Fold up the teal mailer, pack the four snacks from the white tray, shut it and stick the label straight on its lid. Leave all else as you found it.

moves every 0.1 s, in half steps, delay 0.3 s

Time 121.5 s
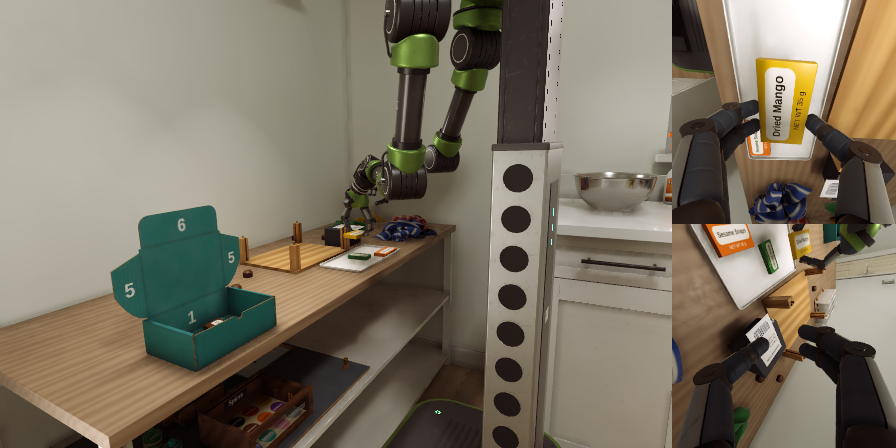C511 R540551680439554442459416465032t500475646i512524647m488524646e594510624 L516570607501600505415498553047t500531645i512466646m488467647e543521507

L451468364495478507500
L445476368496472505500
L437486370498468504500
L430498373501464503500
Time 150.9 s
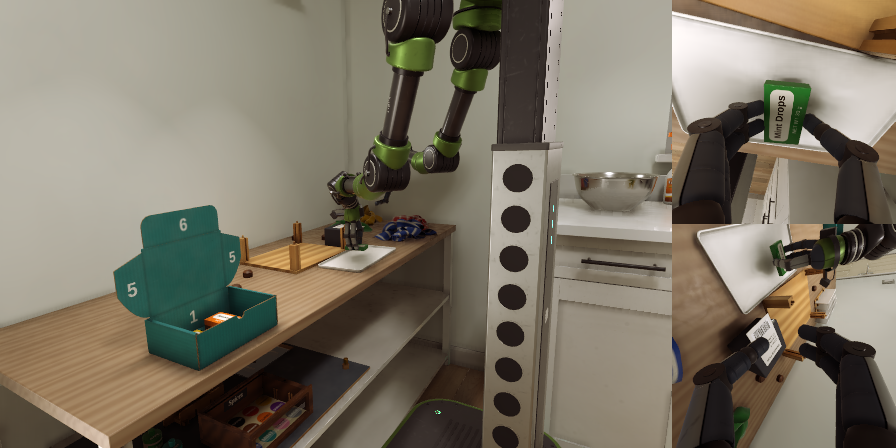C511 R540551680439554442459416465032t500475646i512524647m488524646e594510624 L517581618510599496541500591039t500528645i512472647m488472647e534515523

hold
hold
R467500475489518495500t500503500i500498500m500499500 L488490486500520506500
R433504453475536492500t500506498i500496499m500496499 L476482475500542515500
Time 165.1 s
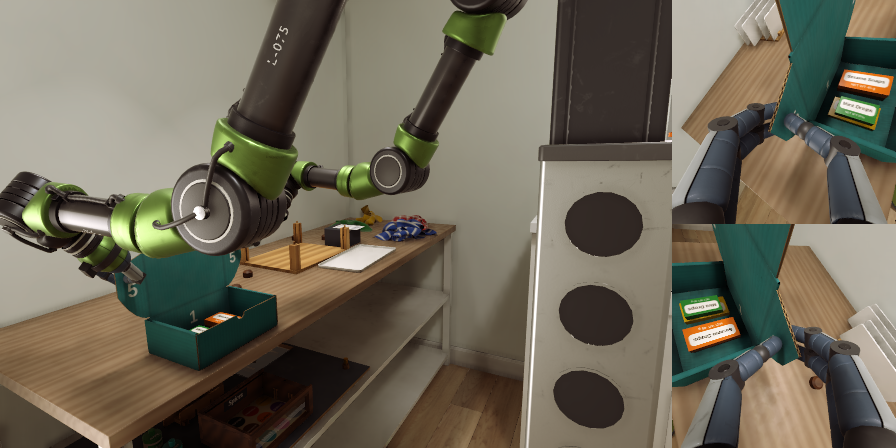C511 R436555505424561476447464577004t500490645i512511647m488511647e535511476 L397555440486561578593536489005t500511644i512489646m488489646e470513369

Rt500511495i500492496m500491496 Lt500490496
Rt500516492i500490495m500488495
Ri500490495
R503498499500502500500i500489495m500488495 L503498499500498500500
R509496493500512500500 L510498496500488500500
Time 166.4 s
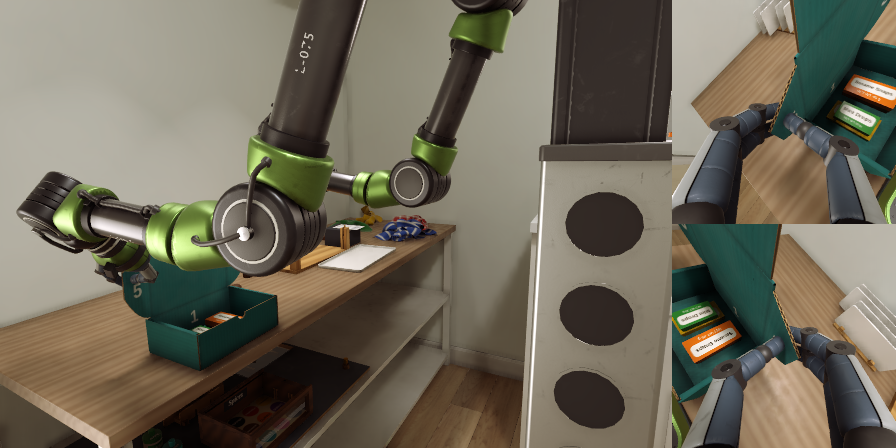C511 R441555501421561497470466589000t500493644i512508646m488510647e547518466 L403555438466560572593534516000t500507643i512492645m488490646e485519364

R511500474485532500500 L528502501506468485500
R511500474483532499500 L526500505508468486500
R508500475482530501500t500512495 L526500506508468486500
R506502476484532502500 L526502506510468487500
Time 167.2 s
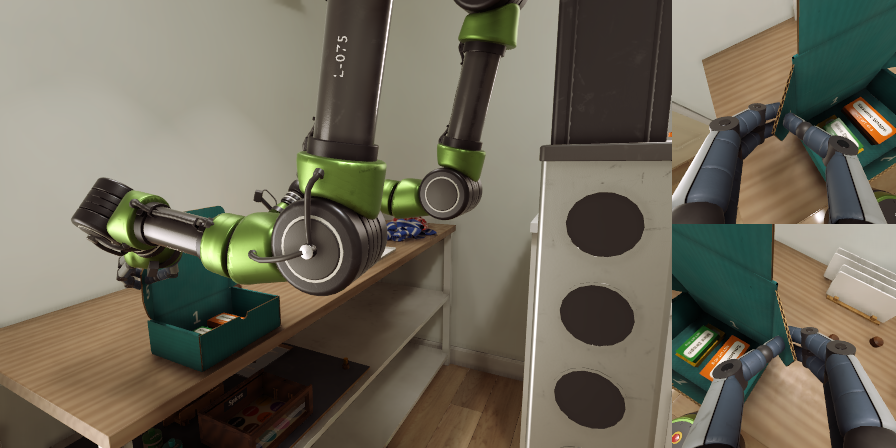C511 R444556495423562515503480598000t500493645i512508646m488509646e559522455 L409556438451562561585519549000t500507643i512492645m488491645e501522359

R499504476486534507500 L523504512515466491500
R499504476487534510500 L521504511514464493500
R499504476486536512500 L522506514515464495500
R497506475488538512500 L520506515517462496500
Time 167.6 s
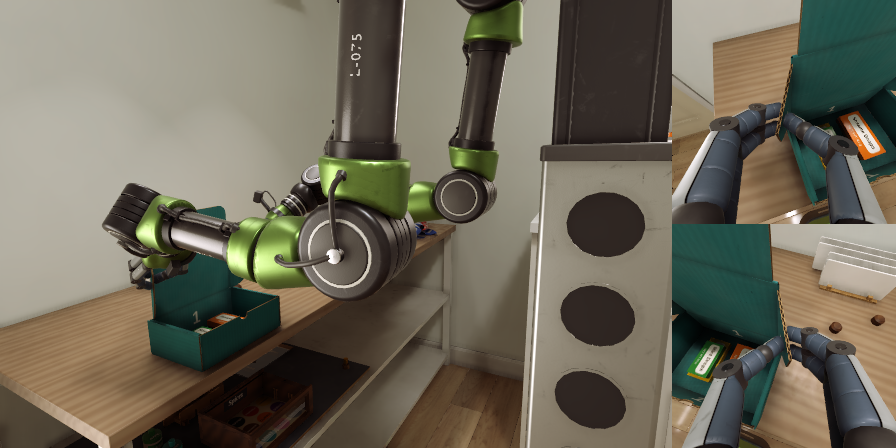C511 R444556491425561525523489597000t500493645i512508646m488508646e564522450 L413556439443561555575511566000t500507643i512492645m488491645e507523356

R497508475490538513500 L520508515516462498500
R496508474492538514500 L520506515518462499500
R496508474491536516500 L520508515518464499500
R498510478492528520500 L519510512521474502500
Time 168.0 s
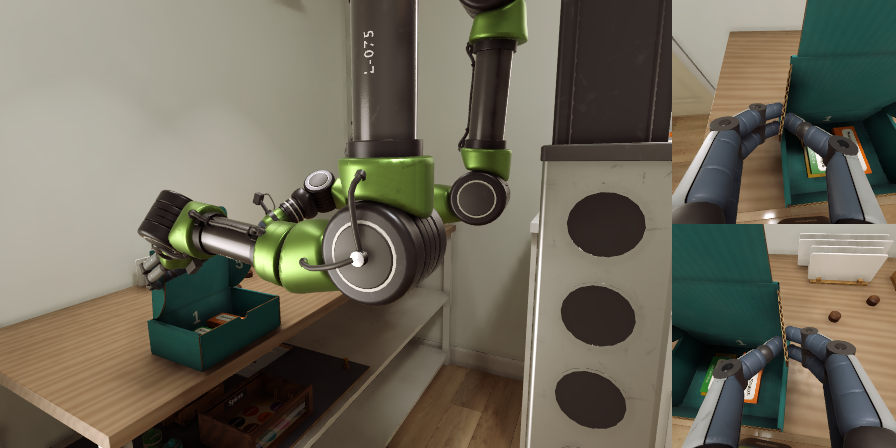C511 R444557488428558538546498589000t500493645i512508646m488508646e570523447 L416557441432558546557502582000t500507643i512492644m488491645e514523352

R504514480494516524500 L519514506523486507500
R514522482499500528500 L521522496525500513500
R520526484504486532500 L522526490527512518500
R524532489508480534500t500513493m500490496 L521530485528520522500
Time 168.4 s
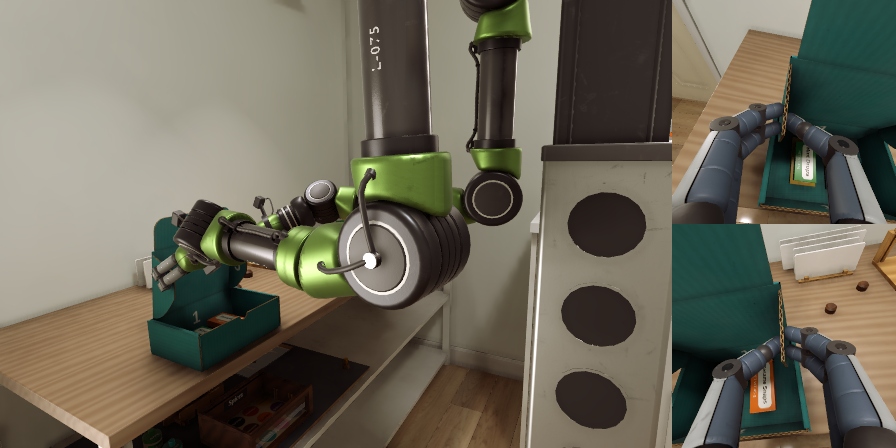C511 R444557485429553546558507581000t500493645i512508646m488507646e575523445 L419558443426553541545494589000t500507643i512492644m488492645e517522348

R524532490509476536500 L518532484527522524500
R522532494511478531500 L515532485522522524500
R519532495511478526500 L512532486519520523500
R517532496513480521500 L512532486512520522500i500506499
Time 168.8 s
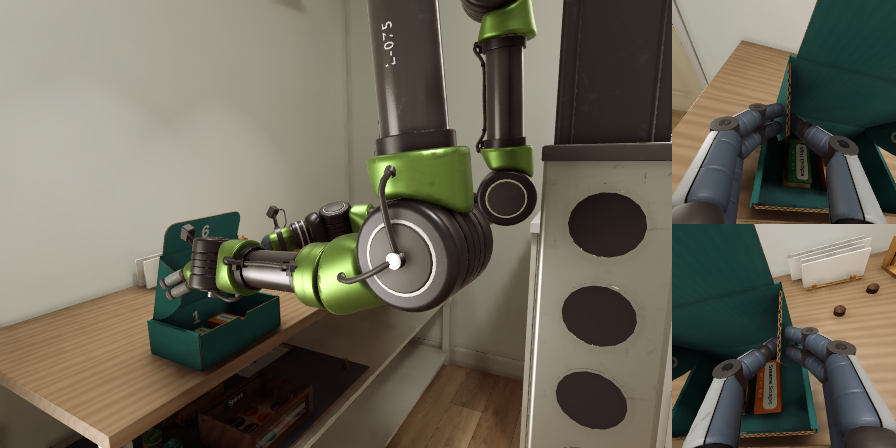C511 R448561482417538541549514586000t500492645i512508645m488507646e580522443 L422562441425538554553486583000t500508643i512492644m488492645e521521346

R518534494514482519500 L512532486509518521500
R517534496515484515500 L512532488507516520500
R515534495512486512500 L511532489504514517500
R512534496510490508500 L508534490504512512500
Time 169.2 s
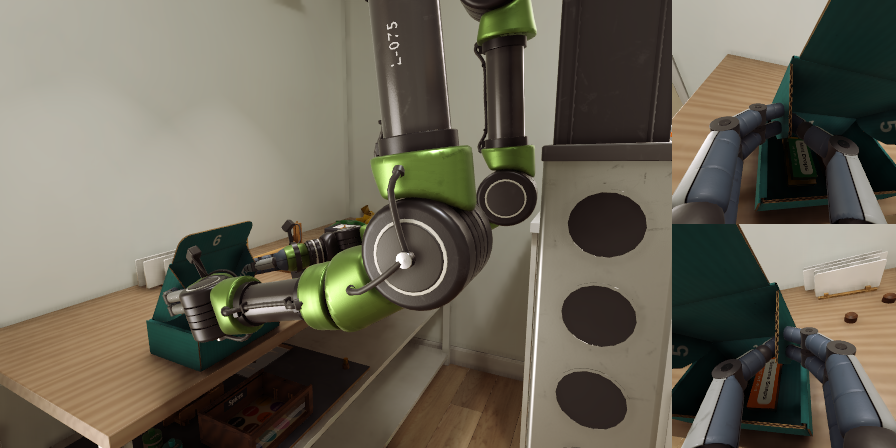C511 R451566482409524534537513592000t500492645i512507645m488507646e579522442 L425566438428524565564486576000t500508643i512493644m488492645e521522347

R510534496507492505500t500515493i500492498 L508532492501508509500t500493497i500504499m500507497
R506526496506494502500 L506524496500506506500t500497499i500501500m500502499
Lt500501500i500499500m500499500
Lt500502500i500498500m500498500
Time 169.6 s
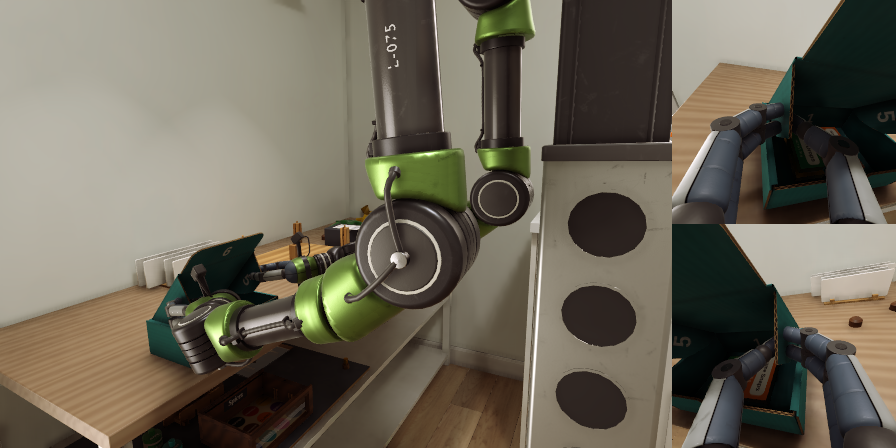C511 R453571481406516530531510594000t500492645i512507645m488508646e577522443 L426571436430516570569490571000t500508644i512493644m488491645e519522349

Lt500503500i500497500m500497500
Lt500504500i500497500m500497500
L500500500i500497500m500497500
hold
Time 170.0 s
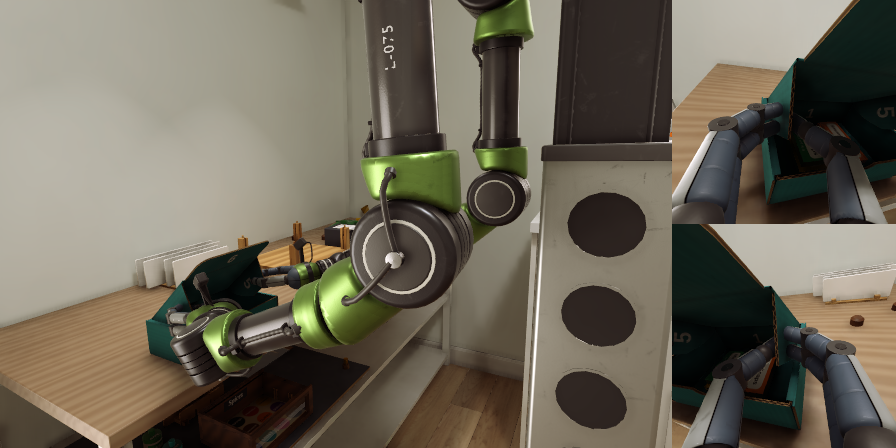C511 R454572481405515529530508595000t500492645i512507645m488508646e576522443 L427573436431515571570491571005t500511644i512489645m488488646e519522350

hold
Lm500500499
L503498497t500505500i500496500m500496499
L521494487t500511501i500490501m500489500
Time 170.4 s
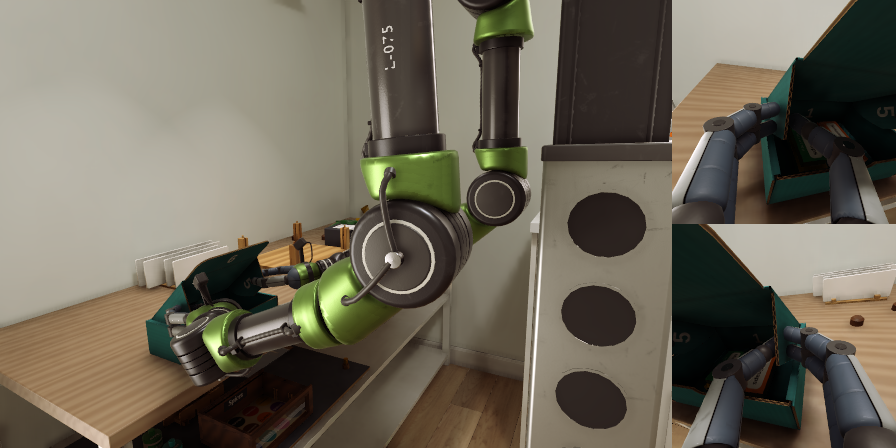C511 R454572481405515529530508595000t500492645i512507645m488508646e576522443 L427573436431516571570492570010t500513644i512487645m488485646e519522350

L540492478500498500500t500507501i500494501m500493501
L550490473496490498500t500512501i500488501m500489501
R501502498 L547486476494480498500i500491501m500493501
L539484479491470496500
Rt500515492i500493498m500488495 L532486481492466494500
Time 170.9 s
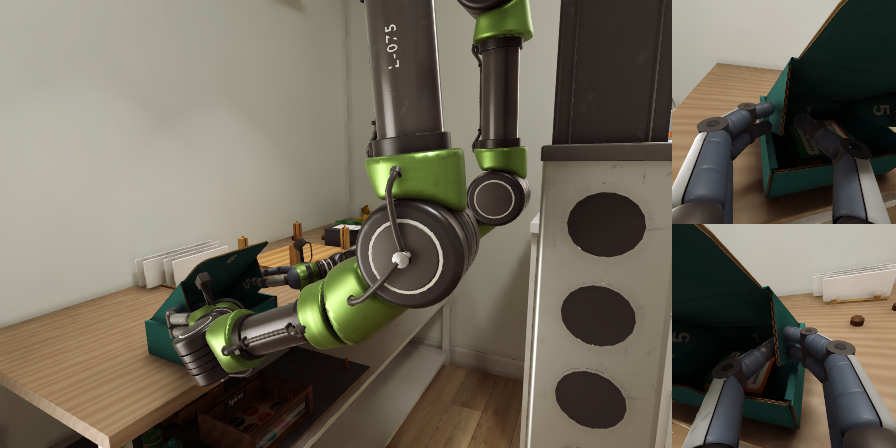C511 R453572481405515528530508595000t500492645i512507645m488508646e576522443 L430572434431516570570492571026t500522645i512480646m488478646e524521347

L521490485493474495500
hold
L503498497
hold
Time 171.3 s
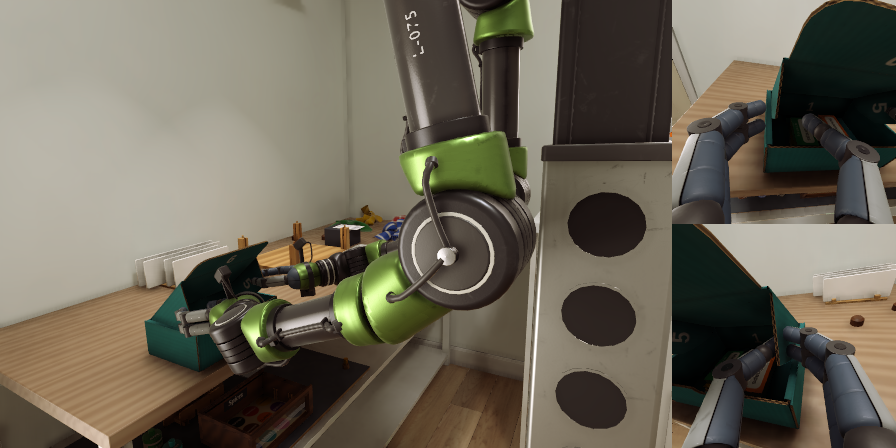C511 R454572481405515528530508595000t500492645i512507645m488508647e576522443 L436570431421521558558494581041t500529645i512472646m488472646e531518338

hold
hold
hold
L478476480494506493500t500505500i500495500m500495500
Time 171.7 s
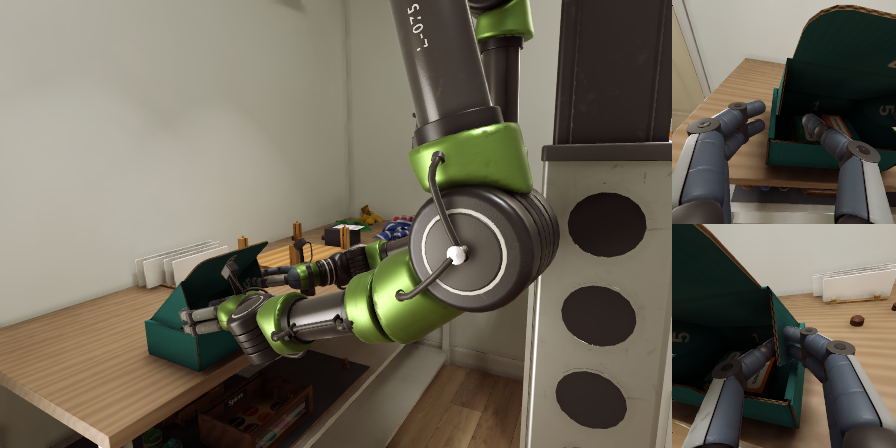C511 R454572481405515528530508595000t500492645i512507645m488508647e576522443 L437570430419522554554494584041t500529645i512472646m488472646e531518337

L453454461487514484500t500513500i500487500m500487500
L430434440480520474500t500521500i500479500m500479500
L416430426476522468500t500520500i500480500m500480500
L413436440475524466500i500486500
L413450474476524464500
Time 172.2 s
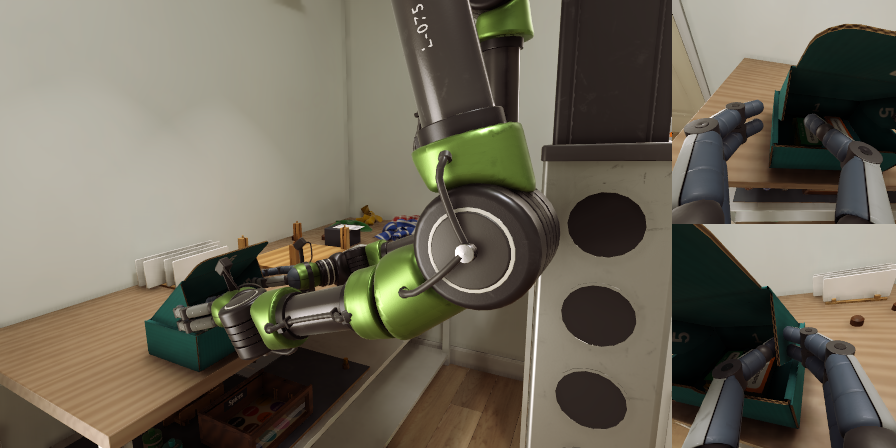C511 R454572481405515528530508595000t500492645i512507645m488508647e576522443 L433565427423527557558494581056t500537645i512464647m488464646e534518341

L416468525481526462500
L420482573486528462500
L433496604490528461500
L453508621489528463500
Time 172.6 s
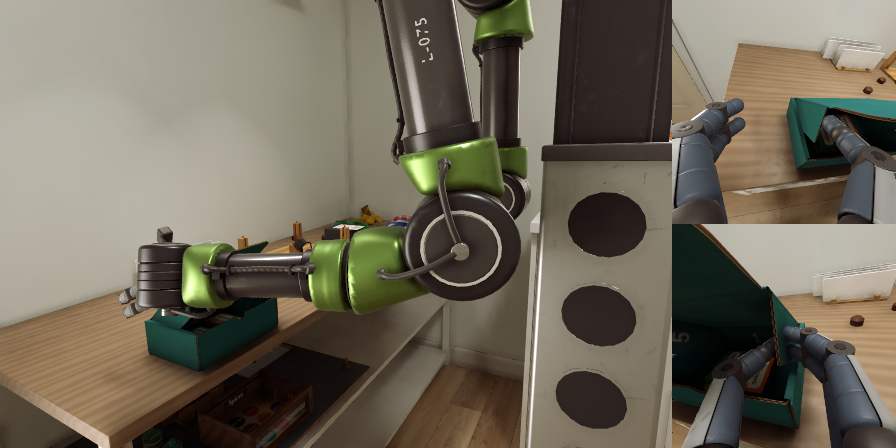C511 R454572481405515528530508595000t500492645i512507645m488508647e576522443 L419556420438548562568492573089t500554645i512448647m488448646e522522352

Ri500494498m500487494 L480522626488528462500
L507532629485528463500
L524540629482528464500
L534544631482528466500
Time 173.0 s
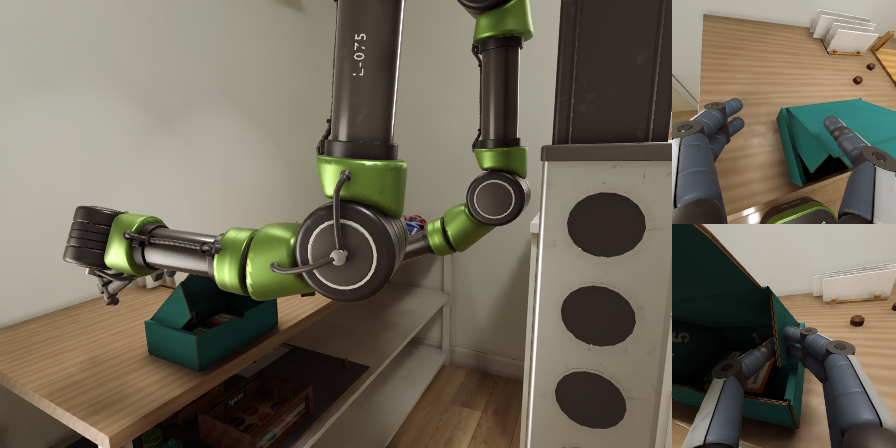C511 R453572481405515528530508595000t500492645i512507645m488508647e576522443 L409556436461563566576481563089t500554645i512447647m488448646e496522360

L535544629480528466500
L535546629480528466500
L536544617483526469500
L536542595486522472500
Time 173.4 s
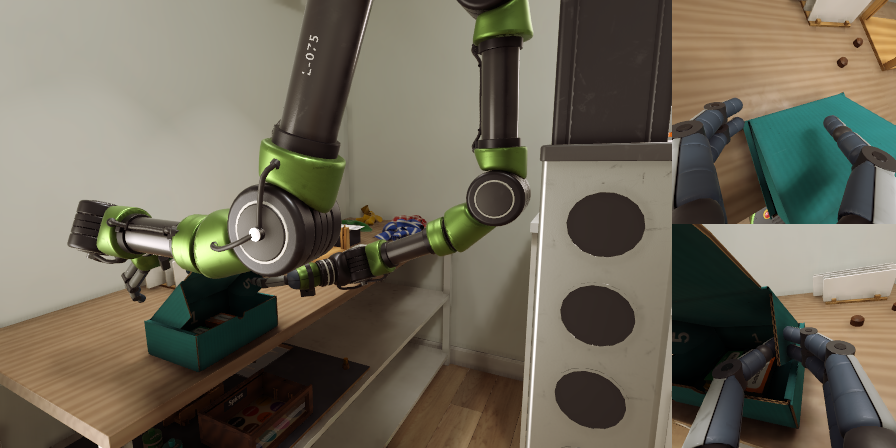C511 R454572481405515529530508595000t500492645i512507645m488508647e576522443 L413564458485576564580471553089t500554645i512447647m488448646e480516372

L535536560491514481500
L533532525494508489500
L525524502
L516514494
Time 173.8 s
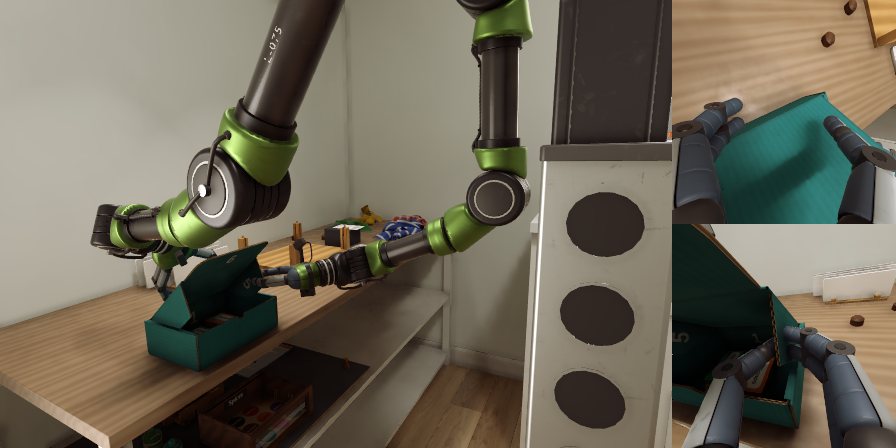C511 R454572481405515528530508595000t500492645i512507645m488508647e576522443 L419571476508582556581462544089t500554645i512447647m488448646e465505389

Ri500495499
hold
hold
Rt500508496i500497499m500493497
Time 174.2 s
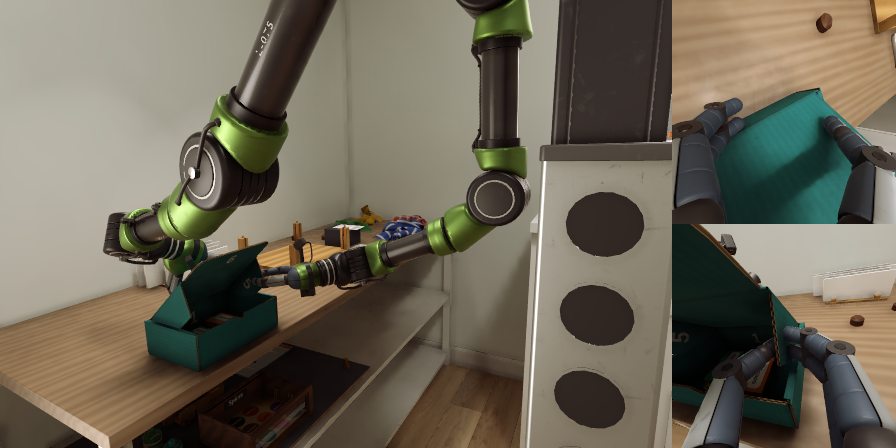C511 R454572481405515528530508595000t500492645i512507646m488508647e576522443 L423575478512583555581460543089t500554645i512447647m488447646e465504390

Rt500499500i500499500m500499500
Rt500498500i500501500m500501500
Rt500498500i500503500m500503500 Lm500499501
Rt500497500i500504500m500504500
Rt500493500i500508500m500508500
Rt500493500i500508500 Lt500501501
Ri500505501m500504500 Lm500501500
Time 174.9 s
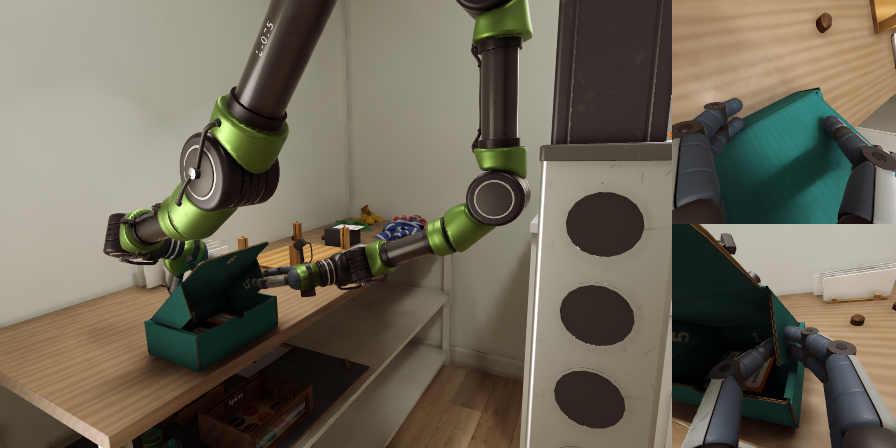C511 R454573481405516528530508595003t500490645i512509646m488511647e576522443 L423575478512583555581460543090t500554645i512447647m488446647e465504390

hold
Rt500499500 Lm500499499
Lt500495500i500503500m500502500
Lt500490500i500507500m500505500
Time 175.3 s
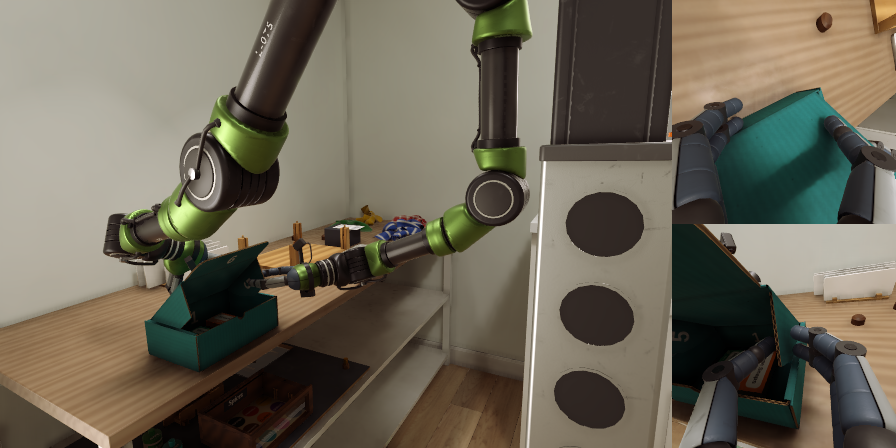C511 R453573481405516528530508595017t500482645i512517647m488517647e576522443 L423575478512583555580459543091t500555646i512447647m488447647e465504390

R512496492t500492500i500508500m500508500 Lt500487500i500509501m500508501
R532492476 Lt500490500i500506500m500508500
R545490465501504498500t500493500 Lt500498500i500501500m500504500
R550488463500512496500t500493500i500508500m500507500 Lt500503500i500497500m500501500
R544486467501522492500 Lt500505500i500495500m500498500
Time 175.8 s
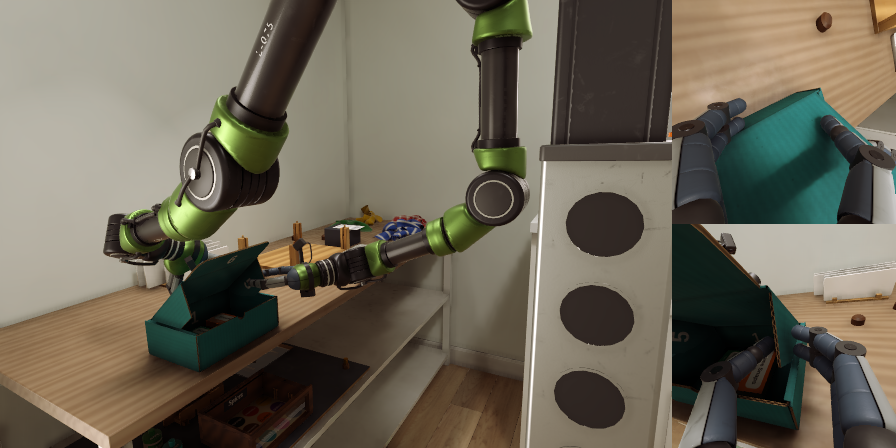C511 R454572480405516528530508595024t500479646i512520647m488520647e578522442 L423575478512583555580460543077t500546646i512454647m488450647e465504390

R537486474500532489500i500504500 Lt500505500
R529488482500530489500 Lt500505499i500496499m500497499
Lt500506499i500496499m500496499
R510496496499510497500 Lt500507500
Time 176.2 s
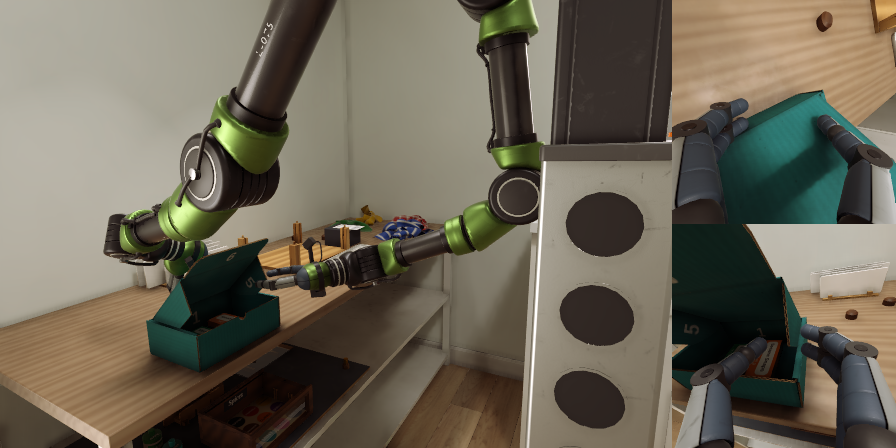C511 R462570474409519537539507592041t500470646i512529647m488528647e589520438 L423575478512583555581460543081t500549646i512451647m488451647e465504390

R503498499500504500500 Lt500506500i500498500
R501498498 Lm500499500
hold
hold
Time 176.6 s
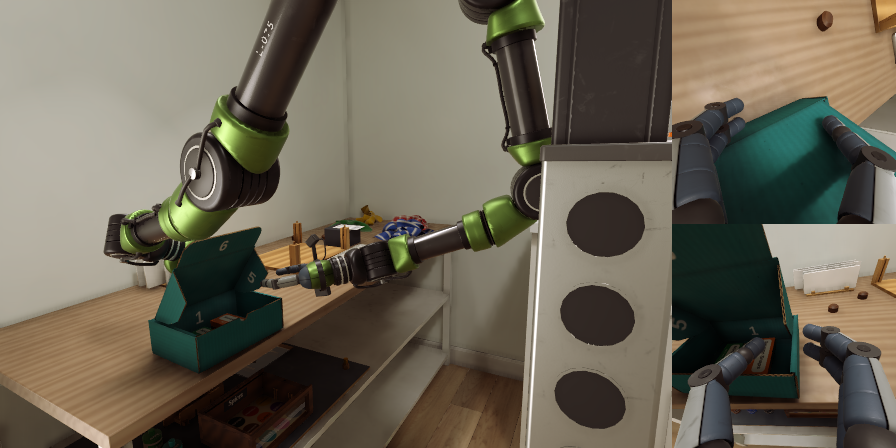C511 R464570473414522545547506588042t500470646i512529647m488529647e594519439 L423575478512583555581460543090t500555645i512448646m488448646e465504390

R500470494489496489500t500496500i500504500m500504500 L507498499503498499500t500500499
R498442488479494478500 L510496498504496495500t500499500
R500418485469494470500 L515494495508494492500
R502412486466494466500 L515494495508494492500t500499500
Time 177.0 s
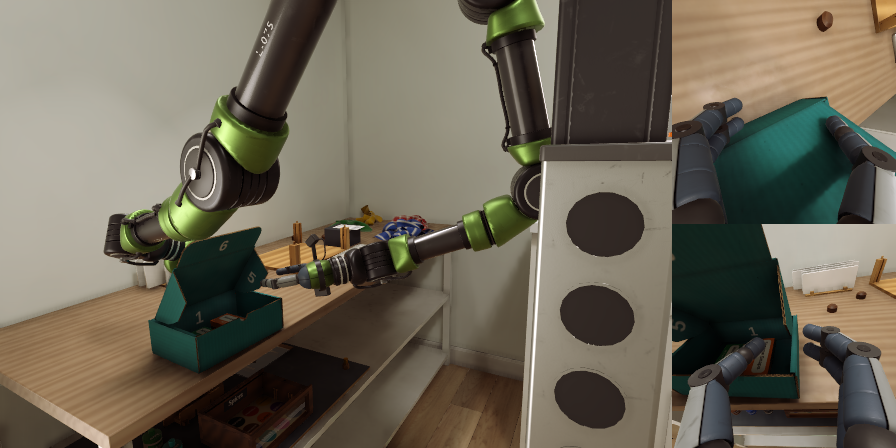C511 R464570473414523546548506588042t500470646i512529647m488529647e594519439 L423575478512583555581460543092t500557645i512447647m488447646e465504389

R502412486465496466500 Lt500499500
R501414487465494466500 L507498499503498497500
R501416487465496466500 L503498499t500499500
R499414487465494466500
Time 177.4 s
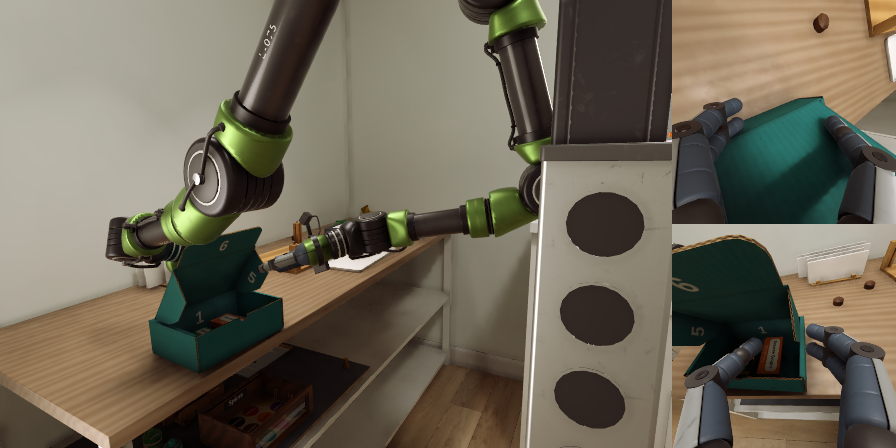C511 R464556470418545535545514588049t500466646i512532647m488533647e597518437 L425575477513580558577455544091t500555645i512447647m488447646e467506387

R499414487465494466500
R499414487463494465500 Lm500500501
R499414487463494463500
R499414487465494464500
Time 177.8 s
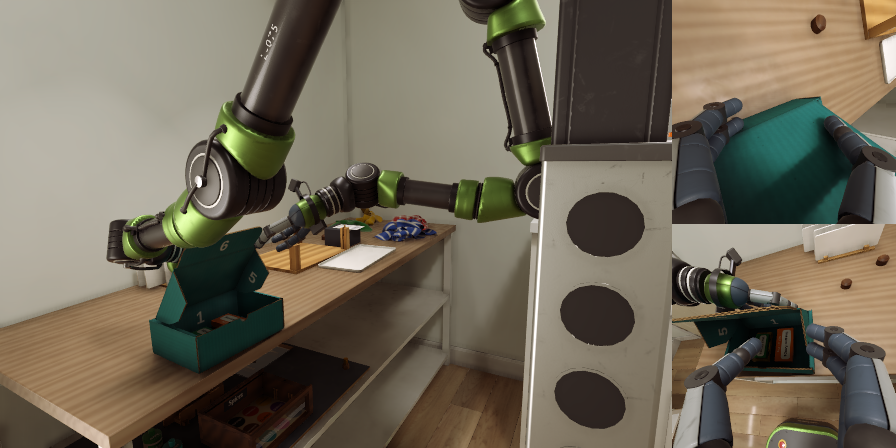C511 R464544468426563523546522586049t500466646i512532647m488533647e591520438 L425575477514580559577454544090t500554645i512447647m488447646e468506387

R499412487465494466500
R497416486465494466500 Lm500501500
R494426484465494466500
R485444483465494466500 Lm500501500
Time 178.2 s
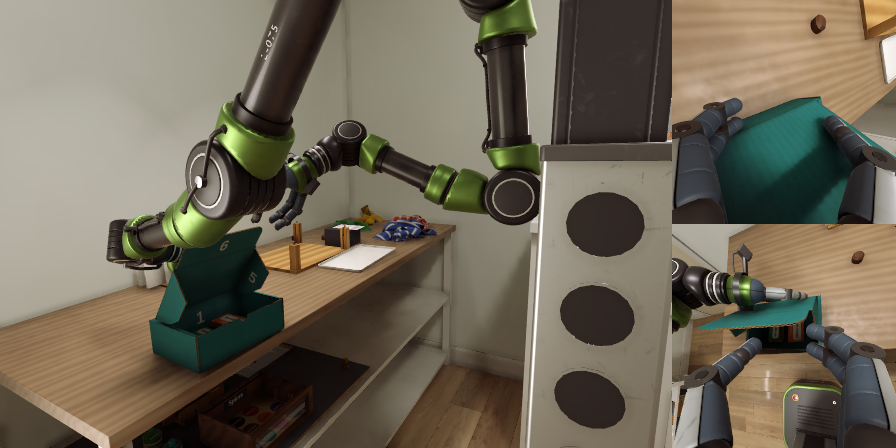C511 R463530466440580506548530583049t500466646i512532647m488533647e576522444 L425575477514580559577454544091t500554645i512447647m488446647e468507387

R473472482465494466500 Lm500501500
R460498481465496466500
R451514482465496466500
R449522481465496466500
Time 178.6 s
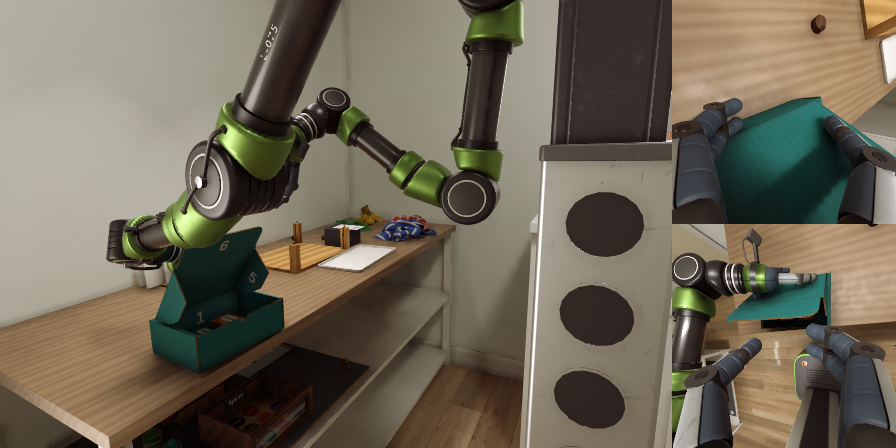C511 R462519463456589487552537577049t500466646i512532647m488533647e559522452 L425575477514580559577454544090t500554645i512447647m488447647e468507387

R448524480465496466500 Lm500501499
R448524480466496466500
R448524480466496466500
R449524481466496466500 Lm500501500
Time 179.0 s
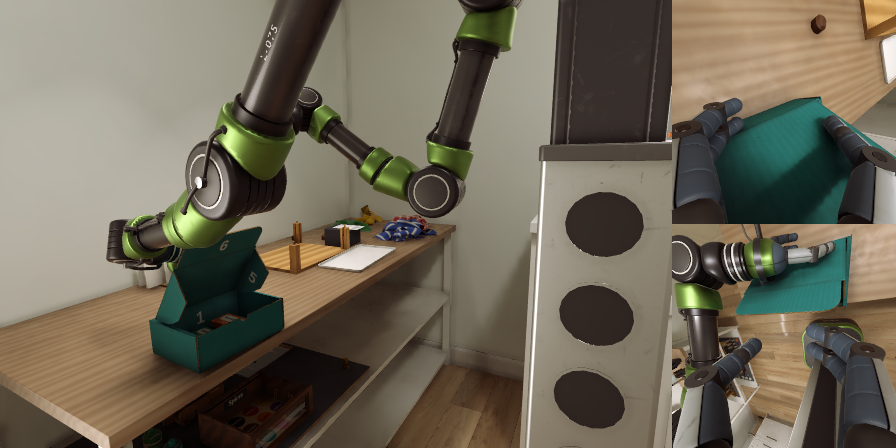C511 R453522459477591465558542570049t500466646i512533647m488533647e546519458 L425575477514580559577454544090t500554645i512447647m488447647e468507387

R449526481465496466500
R449526481466496466500
R449526481466498466500
R454526481467498469500 Lm500500501
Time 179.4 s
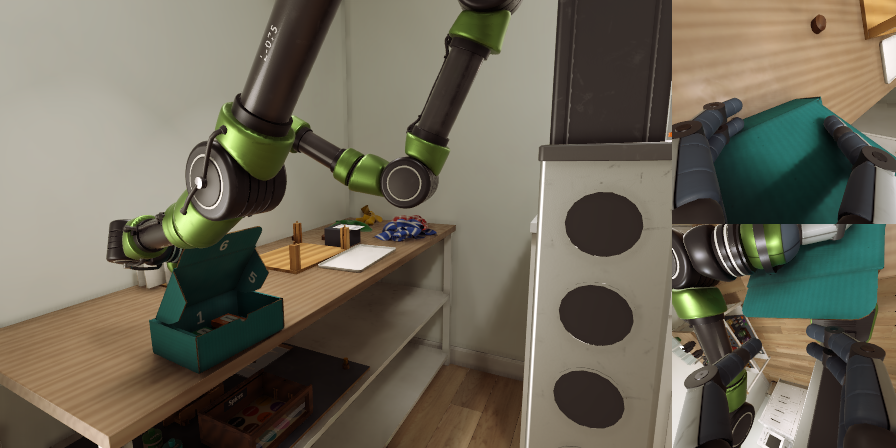C511 R446526456494586449564542564049t500466646i512533647m488533647e534514463 L425575477514580559577454544090t500554645i512447647m488447646e468507387

R476524479
R500522478490500494500
R522522479500500504500
R530522480505500509500 L505498498499502502500
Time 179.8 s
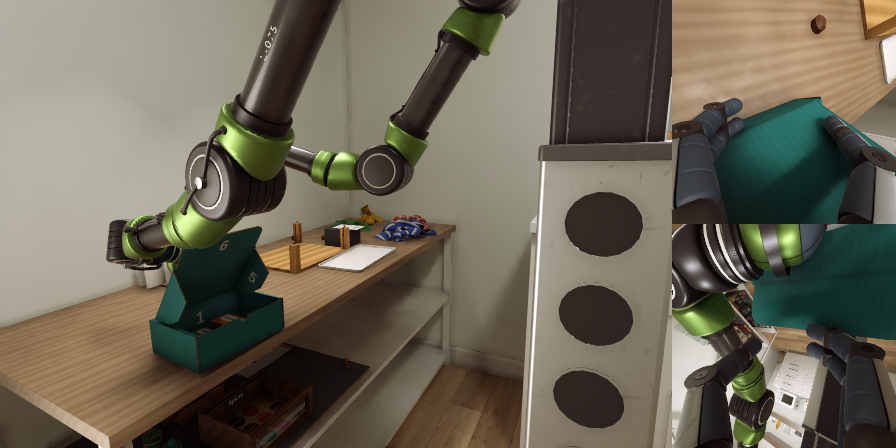C511 R437530453511573432572541556049t500466646i512533647m488533647e523507467 L425575477514580559577454544090t500554645i512447647m488447647e468507387

R535524478510500513500 L505498498497506503500
R536526476513500516500i500501500 L507500499497510503500
R536528476513500521500 L507500499494512504500
R536530476514500523500i500502500 L507500499494514504500
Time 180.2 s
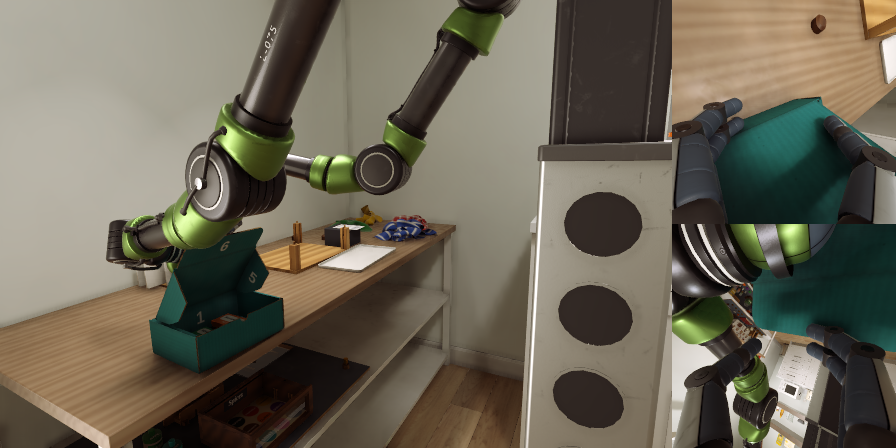C511 R441534449509574433570543557049t500466646i512532647m488533647e528511464 L425575477514580558578455544090t500554645i512447647m488447647e468507387

R539532475514500523500 L507502499493514506500
R537534474515500521500i500503500 L507502499494512508500
R536536476515500521500 L507502499494512508500
R533536477515500521500 L508502497494512508500
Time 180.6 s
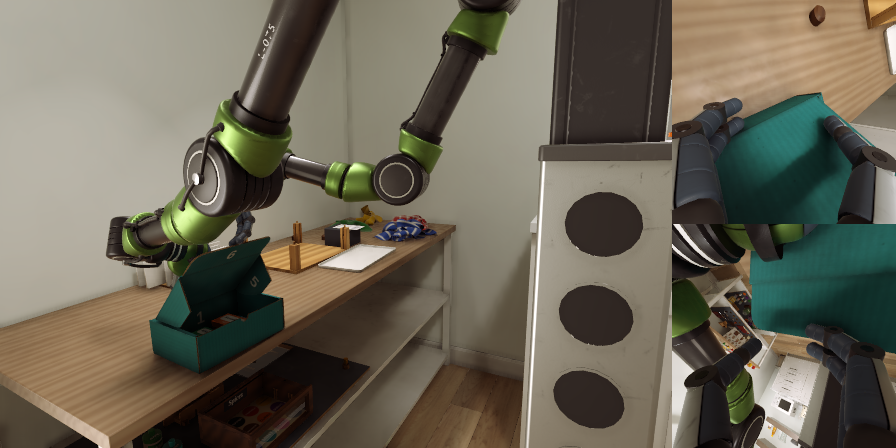C511 R446539445499580440565546561049t500466646i512531646m488533647e538516459 L426575477516582554582458539090t500554645i512447647m488447647e466505389

R533538479514500523500i500504501 L508502497492512508500
R532540481514500523500 L508502497492510510500
R530542480514500523500 L508502497492510510500
R529542482516500524500 L508502497494508510500
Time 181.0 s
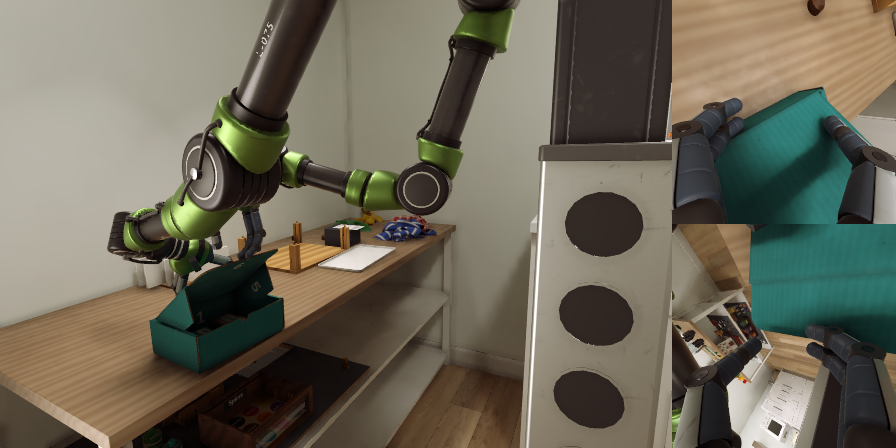C511 R451545442489584447559548565049t500466646i512532646m488533647e548520454 L427576477515585551586463535090t500554645i512447647m488447647e465504391

R527544481517500522500 L507504499494508510500
R527546483516500524500 L507504499494508510500
R525548482516500524500 L505504498494508510500
R523548486516500524500i500502500 L505504498494506510500t500500501
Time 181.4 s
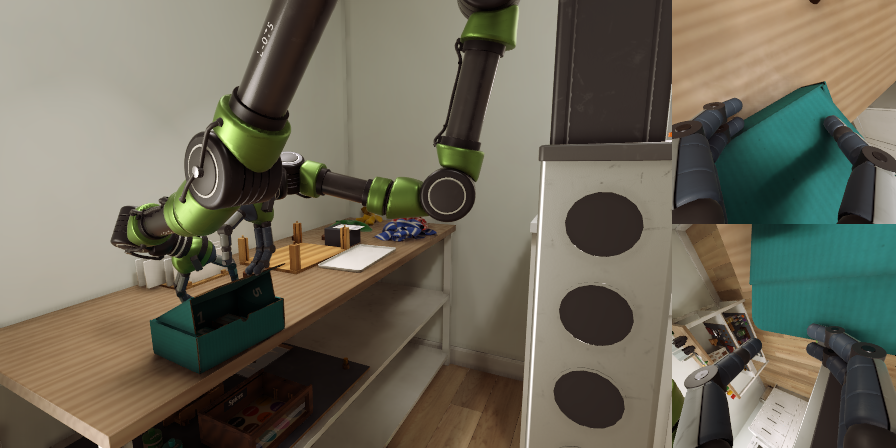C511 R455552439479586453553550568050t500466646i512533647m488533647e559522450 L428576477514587547589469532090t500554645i512447647m488447647e466504392

R521548487516500524500 L505504498493506512500
R521550487516500524500 L505504498493506512500
R518550488516500524500i500501500 L505506498493506512500
R518552488516500524500 L507506499493504512500
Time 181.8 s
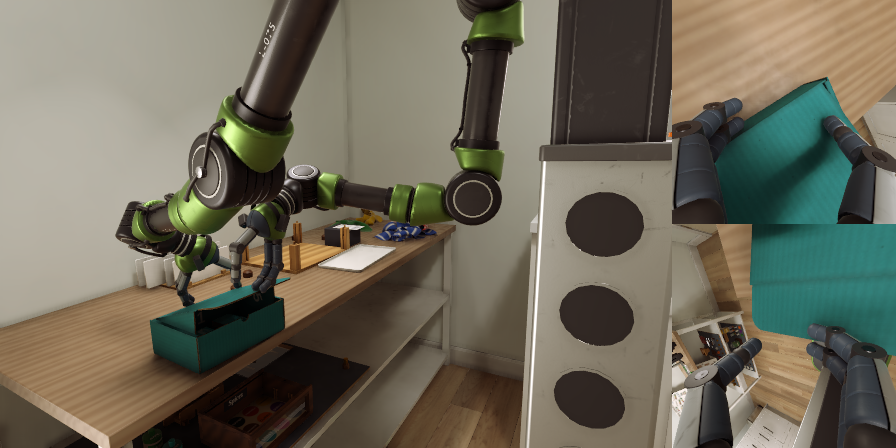C511 R458560437468587462547550573050t500466646i512534647m488533647e569523447 L428577477511590543592475530090t500554646i512447647m488447647e467504392

R515552491516500524500 L507506499493504512500
R512552492518500525500 L505506498493504512500
R509542493516500524500i500499500 Lt500500499
R509530495516500524500
